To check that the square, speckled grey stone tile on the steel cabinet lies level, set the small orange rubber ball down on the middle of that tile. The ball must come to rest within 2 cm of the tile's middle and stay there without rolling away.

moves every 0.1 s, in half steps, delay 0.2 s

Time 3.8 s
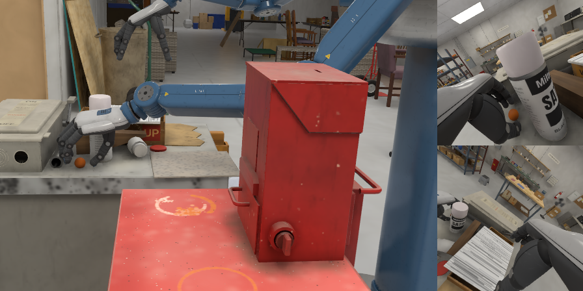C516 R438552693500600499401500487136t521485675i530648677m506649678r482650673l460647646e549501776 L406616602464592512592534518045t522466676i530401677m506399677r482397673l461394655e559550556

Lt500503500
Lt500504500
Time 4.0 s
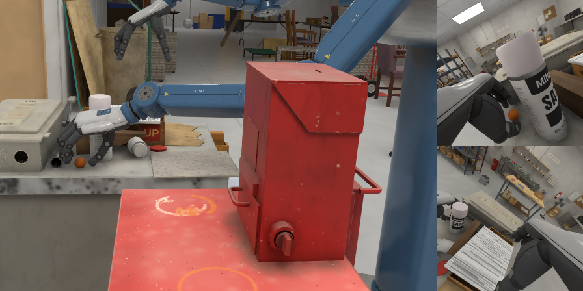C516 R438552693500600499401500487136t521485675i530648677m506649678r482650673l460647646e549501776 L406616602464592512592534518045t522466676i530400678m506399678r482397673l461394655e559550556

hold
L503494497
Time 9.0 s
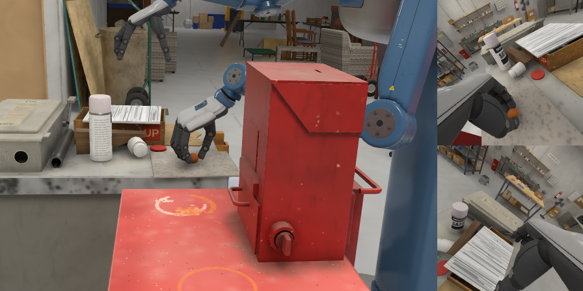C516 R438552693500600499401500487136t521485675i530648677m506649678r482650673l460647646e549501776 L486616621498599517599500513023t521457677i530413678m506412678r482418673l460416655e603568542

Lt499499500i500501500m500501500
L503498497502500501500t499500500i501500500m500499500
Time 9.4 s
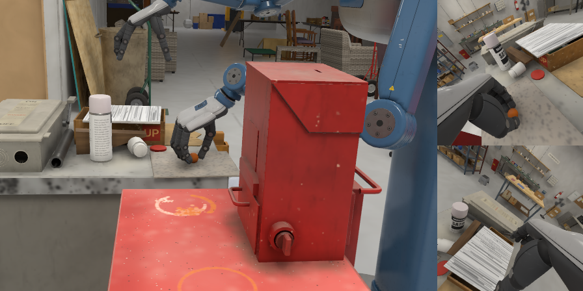C516 R438552693500600499401500487136t521485675i530648677m506649678r482650673l460647646e548501776 L486616621498598517599500513024t522457677i530413678m506413678r482418673l460416655e603568542

Lt500501500i500498500m500498500
L503498499t500503500i500496500m500496500r500496500l500496500
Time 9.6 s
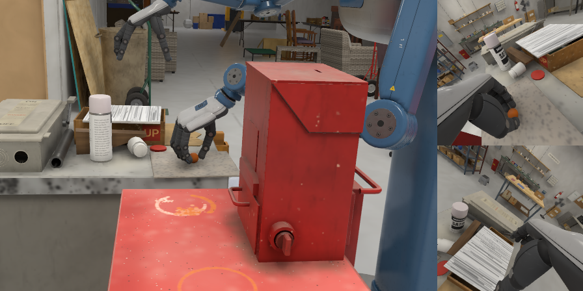C516 R438552692500600499401500487136t521485675i530648677m506649678r482650673l460647646e548501776 L486616621498598518599500513025t522458677i531412678m506412678r482418673l460415655e604568541

L503488499t500507500i500491500m500493500r500491500l500492500
L503474499t500509500i500490500m500491500r500488500l500486500
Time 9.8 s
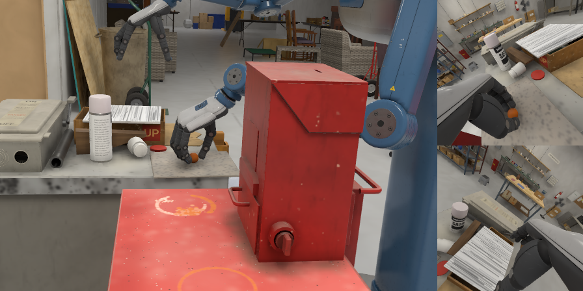C516 R438552692500600499401500487136t521485675i530648677m506649678r482650673l460647646e548501776 L486616621498598518599500513027t522459677i530411678m506411678r482416673l460414655e604568541

L503446499t500510500i500489500m500489500r500488500l499483500e480496496
L503420499t500510500i500490500m500489500r500487500l501485500e461488484
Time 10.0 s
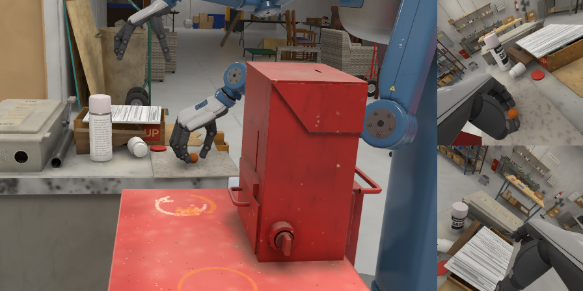C516 R438552693500600499401500487136t521485675i530648677m506649678r482650673l460647646e549501776 L486615621498598518599500513036t522463677i530406678m506406678r482411673l460409655e604568541

L501398498t500510500i500490500m500489500r500486500l501486500e440480471
L499392497t500508500i499492500m500491500r500487500l501490500e437478479
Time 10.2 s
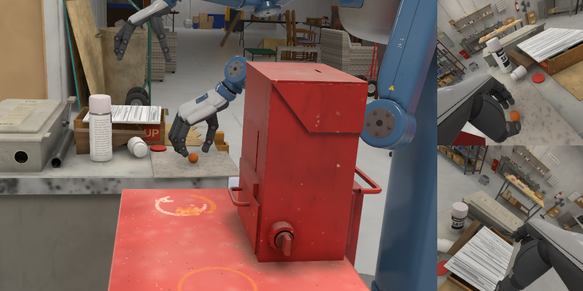C516 R438552693500600499401500487136t521485675i530648677m506649678r482650673l460647646e549501776 L486608621497598518599500513048t521469677i530399678m506399678r482403673l460398655e603568541

L501406498e450484495
L503426499
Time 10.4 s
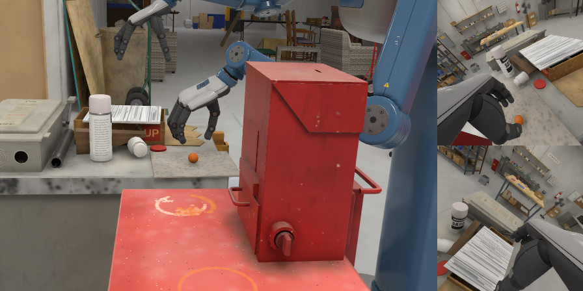C516 R438552693500600499401500487136t521485675i530648677m506649678r482650673l460647646e549501776 L486598621497598518599501514061t521475677i530393679m506392678r482394673l461389655e598566537

L503458499
hold
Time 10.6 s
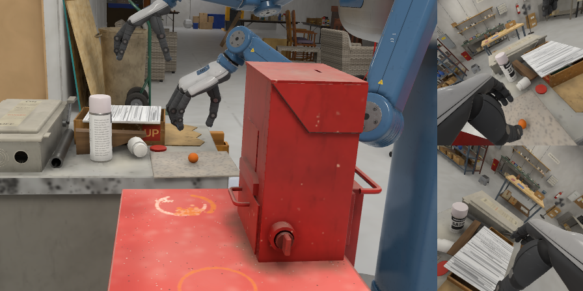C516 R438552692500600499401500487136t521485675i530648677m506649678r482650673l460647646e549501776 L486589621497598518599500514067t521478677i530390678m506389678r482389673l461386655e594564536

hold
hold
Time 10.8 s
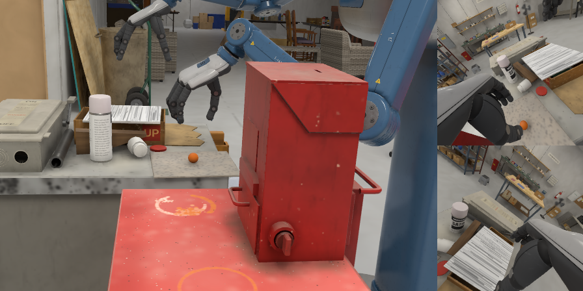C516 R438552693500600499401500487136t521485675i530648677m506649678r482650673l460647646e549501776 L486585621497598518599500513068t521478677i529390678m506389678r482388673l461385655e592564537

hold
hold
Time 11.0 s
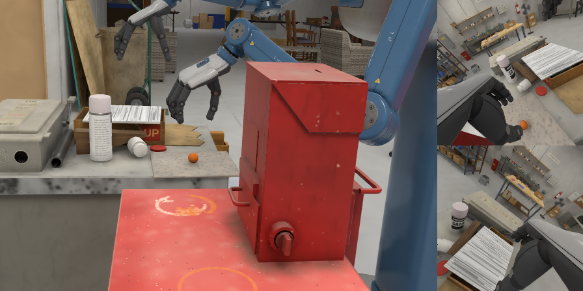C516 R438552693500600499401500487136t521485675i530648677m506649678r482650673l460647646e549501776 L486585621498598518599500513068t521478677i529390678m506389678r482388673l461385655e592564537

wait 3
L503496497
hold
hold
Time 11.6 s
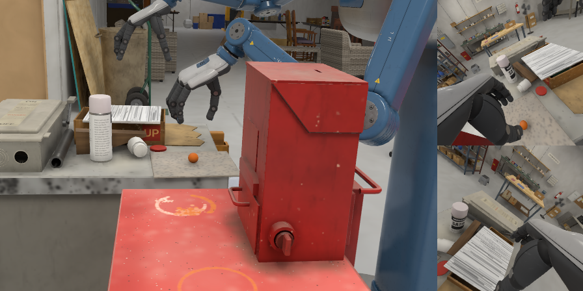C516 R438552693500600499401500487136t521485675i530648677m506649678r482650673l460647646e549501776 L486585621498598518599500513068t521478677i529390678m506389678r482388673l461385655e591564537

hold
hold
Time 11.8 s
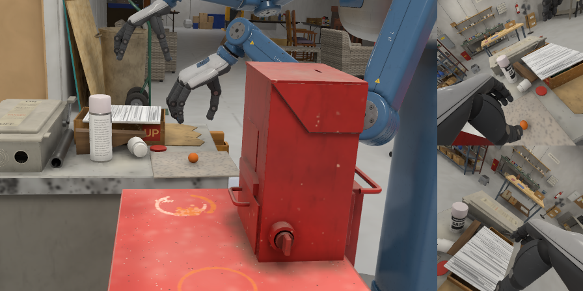C516 R438552693500600499401500487136t521485675i530648677m506649678r482650673l460647646e549501776 L486585621498598518599500513068t521478677i529390678m506389678r482388673l461385655e592564537

hold
hold
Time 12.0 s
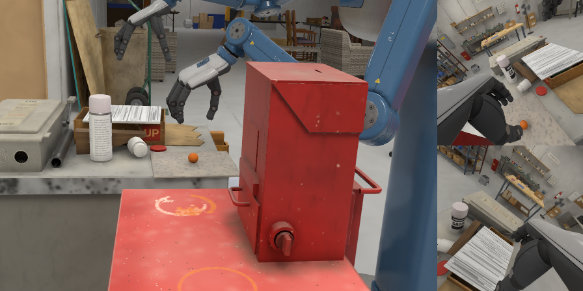C516 R438552693500600499401500487136t521485675i530648677m506649678r482650673l460647646e549501776 L486585621498598518599500513068t521478677i529390678m506389678r482388673l461385655e592564537

hold
hold
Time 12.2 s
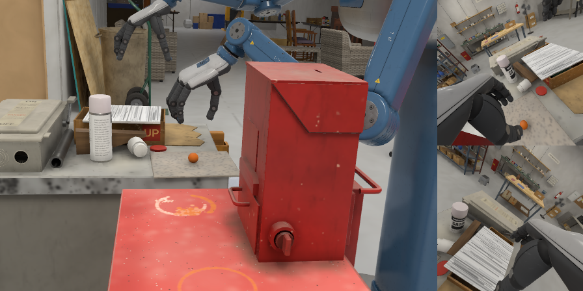C516 R438552693500600499401500487136t521485675i530648677m506649678r482650673l460647646e549501776 L486585621498598518599500513068t521478677i529390678m506389678r482388673l461385655e592564537

done
